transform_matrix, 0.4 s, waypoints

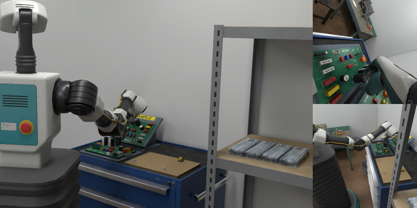R 661 -193 60, 34 3 -94, 1 100 4, 15, tips 14 25 124, 15 65 126, 7 44 65, -10 42 58, -22 41 52. Base. Camera -1264 -537 590, 98 8 -18, 8 -100 3
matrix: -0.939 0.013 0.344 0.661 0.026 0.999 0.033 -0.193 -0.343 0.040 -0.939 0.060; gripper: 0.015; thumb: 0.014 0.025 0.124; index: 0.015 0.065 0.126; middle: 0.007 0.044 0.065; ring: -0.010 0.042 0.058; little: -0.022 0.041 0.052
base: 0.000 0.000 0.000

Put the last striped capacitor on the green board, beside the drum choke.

matrix: -0.941 -0.002 0.339 0.661 0.012 0.999 0.038 -0.191 -0.339 0.040 -0.940 0.053; gripper: 0.000; thumb: 0.014 0.033 0.122; index: 0.016 0.057 0.123; ring: -0.010 0.042 0.057; little: -0.021 0.041 0.052
